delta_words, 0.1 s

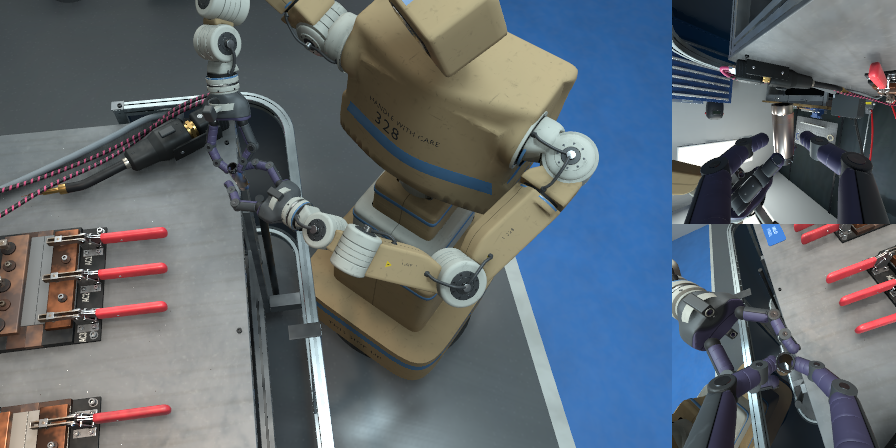R -185 983 696, 7 80 -59, -96 22 17, 13, tips 0 -14 145, 0 16 146. L -176 1005 687, -74 20 64, -63 15 -77, 35, tips 0 26 146, 0 -25 147. Camera 1163, 1 87 50, 100 -2 0

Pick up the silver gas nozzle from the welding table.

R right 0 close 13t500531481i500455469 L left 1 down 1 away 1 tipaway 0 close 1t500498500i500502500
